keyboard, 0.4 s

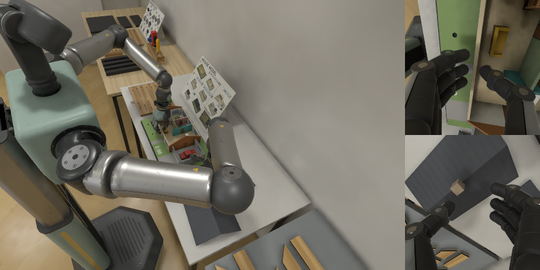R 92 835 517, 0 100 0, 26 0 96, 49, tips 0 -34 145, 23 32 146, 0 33 147, -23 33 147. L -168 933 895, -11 99 -4, 89 12 44, 15, tips 0 19 145, 23 -13 146, 0 -13 146, -23 -14 147. Base. Camera 995, 5 73 68, 100 -7 0

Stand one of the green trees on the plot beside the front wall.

L> d3 r46 w39 q4 z37 thumb 0 12 0 index 0 -14 0 middle 0 -14 0 ring 0 -13 0
